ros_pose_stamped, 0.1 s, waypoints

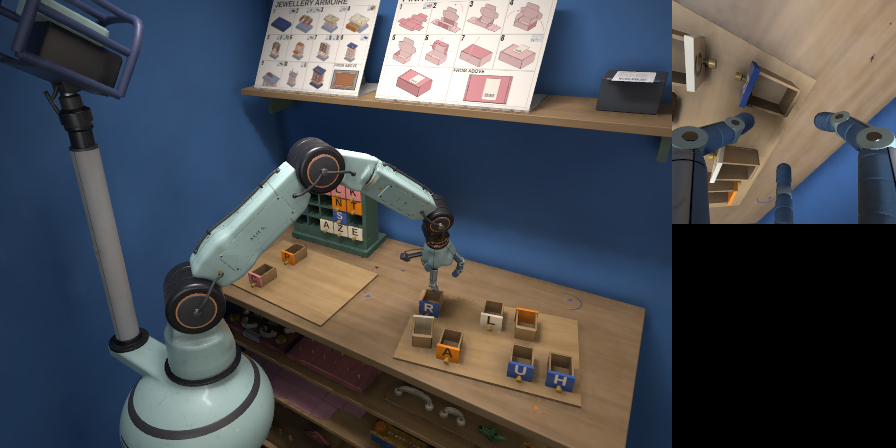R 560 -317 125, 32 5 -95, 94 13 32, 71, tips 0 -43 146, 38 22 146, -38 22 146. Base. Camera -456 -703 871, 72 52 -47, 56 -83 -6
pose: {position: {x: 0.5599, y: -0.3167, z: 0.1249}, orientation: {x: 0.647, y: 0.744, z: 0.125, w: 0.107}}
gripper: {position: 0.0708}
thumb: {thumb_x: 0.0000, thumb_y: -0.0430, thumb_z: 0.1463}
index: {index_x: 0.0377, index_y: 0.0219, index_z: 0.1464}
middle: {middle_x: -0.0379, middle_y: 0.0216, middle_z: 0.1464}
base: {forward: 0.0000, left: 0.0000, turn_left: 0.000}

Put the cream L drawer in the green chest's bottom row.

pose: {position: {x: 0.5467, y: -0.4318, z: 0.1157}, orientation: {x: 0.637, y: 0.754, z: 0.121, w: 0.107}}
gripper: {position: 0.0713}
thumb: {thumb_x: 0.0000, thumb_y: -0.0428, thumb_z: 0.1461}
index: {index_x: 0.0375, index_y: 0.0216, index_z: 0.1464}
middle: {middle_x: -0.0376, middle_y: 0.0217, middle_z: 0.1464}
base: {forward: 0.0000, left: 0.0003, turn_left: 0.000}
